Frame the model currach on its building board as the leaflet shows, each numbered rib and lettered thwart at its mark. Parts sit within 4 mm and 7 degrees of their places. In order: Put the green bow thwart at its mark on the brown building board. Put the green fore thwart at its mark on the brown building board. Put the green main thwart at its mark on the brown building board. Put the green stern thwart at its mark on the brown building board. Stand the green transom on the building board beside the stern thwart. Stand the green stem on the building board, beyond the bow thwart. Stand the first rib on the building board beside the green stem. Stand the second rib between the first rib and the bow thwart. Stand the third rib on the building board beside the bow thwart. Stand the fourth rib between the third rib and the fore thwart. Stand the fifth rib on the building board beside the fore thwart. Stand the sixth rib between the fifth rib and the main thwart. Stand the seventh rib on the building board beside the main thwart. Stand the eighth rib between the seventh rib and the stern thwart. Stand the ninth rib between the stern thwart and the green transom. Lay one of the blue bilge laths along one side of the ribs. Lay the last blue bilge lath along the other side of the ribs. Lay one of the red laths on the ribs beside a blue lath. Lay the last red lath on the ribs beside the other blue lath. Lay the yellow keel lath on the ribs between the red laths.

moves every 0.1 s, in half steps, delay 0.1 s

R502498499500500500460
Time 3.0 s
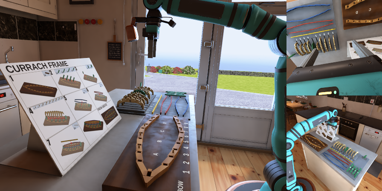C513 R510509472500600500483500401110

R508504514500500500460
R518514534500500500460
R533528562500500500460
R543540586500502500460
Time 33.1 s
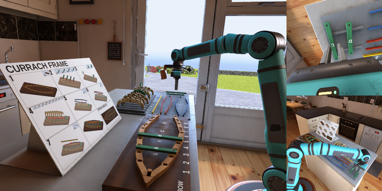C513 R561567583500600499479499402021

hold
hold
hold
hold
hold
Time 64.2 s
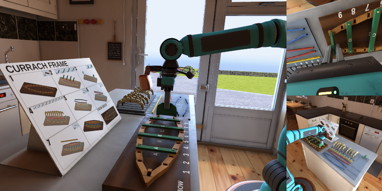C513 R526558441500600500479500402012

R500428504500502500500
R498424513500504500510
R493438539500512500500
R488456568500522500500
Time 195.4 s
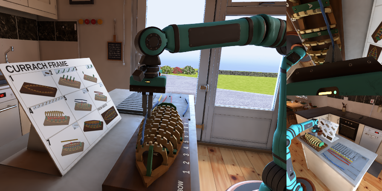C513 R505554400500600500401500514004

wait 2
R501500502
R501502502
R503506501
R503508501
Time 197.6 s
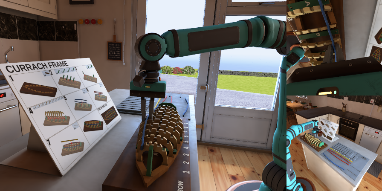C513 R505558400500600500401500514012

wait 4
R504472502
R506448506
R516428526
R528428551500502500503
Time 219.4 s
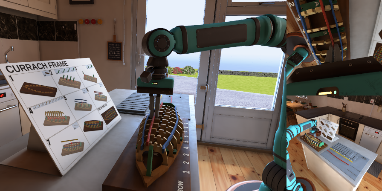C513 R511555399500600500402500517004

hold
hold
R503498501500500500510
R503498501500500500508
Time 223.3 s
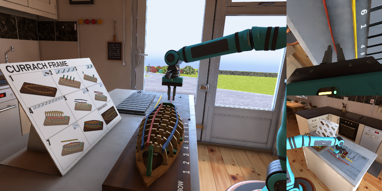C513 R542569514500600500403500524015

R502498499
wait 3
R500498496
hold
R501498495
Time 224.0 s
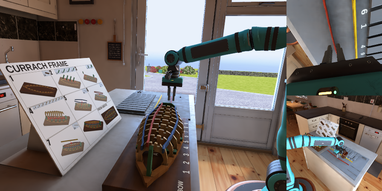C513 R542569514500600500403500524015

hold
hold
R502496499
hold
R502506499
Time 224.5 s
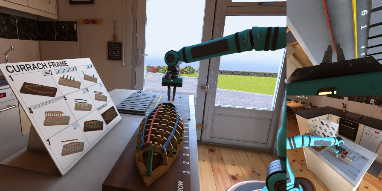C513 R542569513500600500403500524015

R501524497
R501532497500502500500
R501526497
R503514498
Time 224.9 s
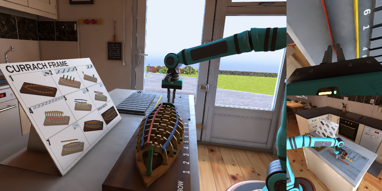C513 R542573513500600500403500525015

hold
hold
hold
R502498499500500500485
hold
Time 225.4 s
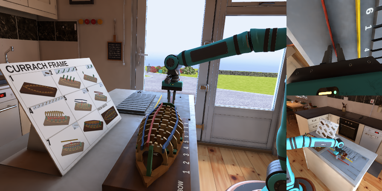C513 R542575513500600500403500525015

hold
hold
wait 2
R501472497
R500444493
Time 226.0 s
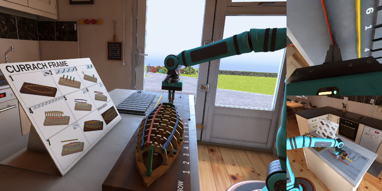C513 R542575513500600500403500525004

R499412482
R497396464
R492396441
R491404419
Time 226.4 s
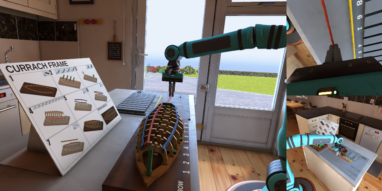C513 R541560510500600500403500525004

R485422399
R485438387
R483454379
R483466375
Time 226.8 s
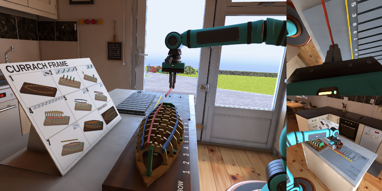C513 R539547492500600501403500525004

R482476370
R482484370
R482490370
R482494370
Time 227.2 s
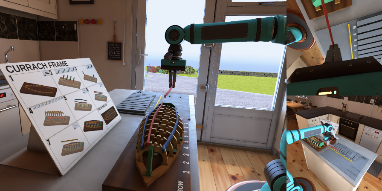C513 R535543470500600501403500525004

R482498370
R481502369
R481504369
R481504369
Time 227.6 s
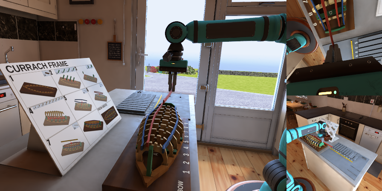C513 R531543448500600501403500525004

R482506370
R482506370
R482510370
R480512371
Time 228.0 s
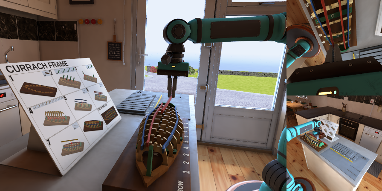C513 R528544425500600501403500525004

R482516378
R483520387
R488524407
R490526429
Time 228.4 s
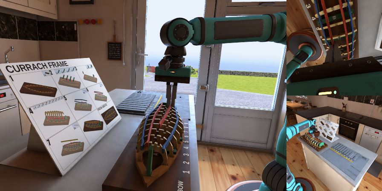C513 R524547404500600501403500525004

R496522458
R499516479
R501508495
hold
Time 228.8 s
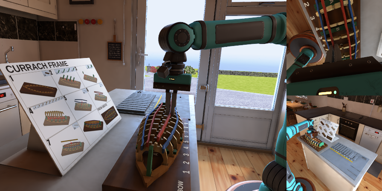C513 R523551396500600500403500525004

hold
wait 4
R502498503
hold
hold
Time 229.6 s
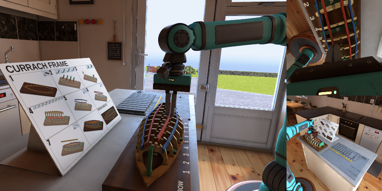C513 R523551397500600500403500525004

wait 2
R503500501500498500500
R504504502
R504506502
R503508501
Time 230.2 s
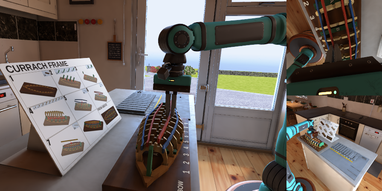C513 R523552397500600500403500524004

R503510501
R501512502
R501512502
R501510502
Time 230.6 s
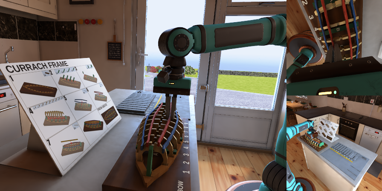C513 R523554397500600500403500524004

R503506501
hold
hold
R503498501500500500510
R503498501500500500508
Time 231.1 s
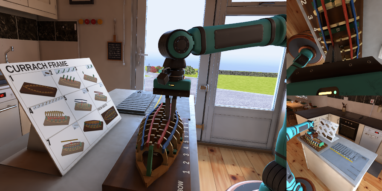C513 R523555397500600500403500524004

hold
hold
hold
hold
R501472502
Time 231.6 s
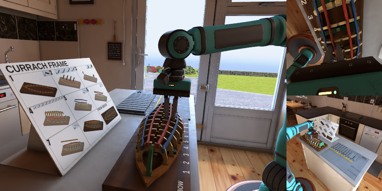C513 R523555397500600500403500524012

R501448506
R503430528
R503430555500500500503
R502446588
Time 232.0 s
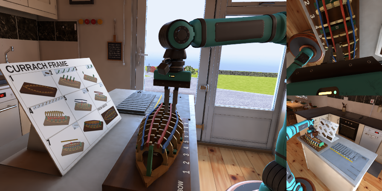C513 R523547399500600500403500524012

R502468611
R501488626500498500500
R503502632
R503510632
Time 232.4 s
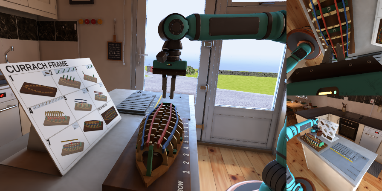C513 R523542418500600499403500524015

R503516632
R503520629
R502522630
R502524630503498501500
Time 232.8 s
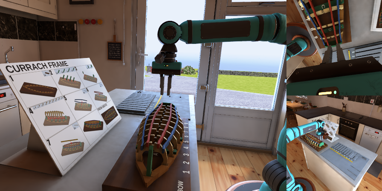C513 R524545441500600499403500523015

R502526630
R503528629
R502530627
R502532627
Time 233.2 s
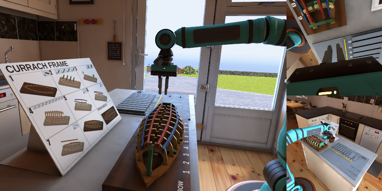C513 R524549464500600499403500523015

R502532627502498499500
R501532628
R501534628
R501536626
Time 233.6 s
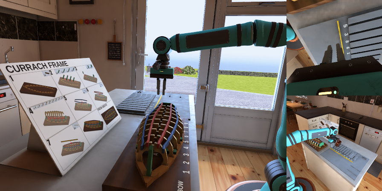C513 R524555486500600499402501522015

R502538623
R501540617
R500542608503498501500
R502542588
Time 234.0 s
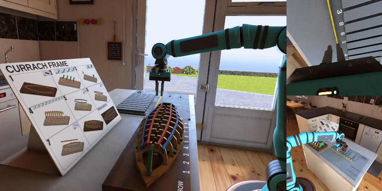C513 R524562507500600499402500522015

R502538564
R502528538
R501518518
hold
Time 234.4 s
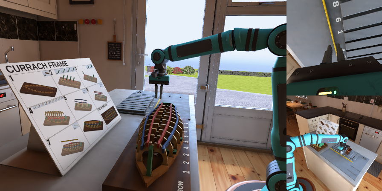C513 R524568518500600500402500521015

R502502499
hold
hold
hold
hold
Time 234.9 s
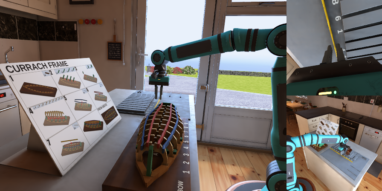C513 R524569519500600500402500521015

hold
hold
R501496495
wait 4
R501514497
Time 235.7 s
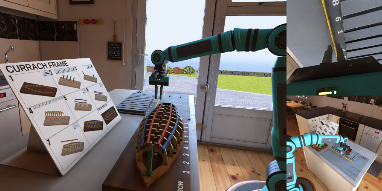C513 R524569518500600500402500521015

R501530497
R501532497
R502520499
R502508499
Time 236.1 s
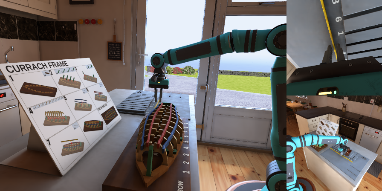C513 R524574518500600500402500521015

hold
hold
R502498496500500500485
hold
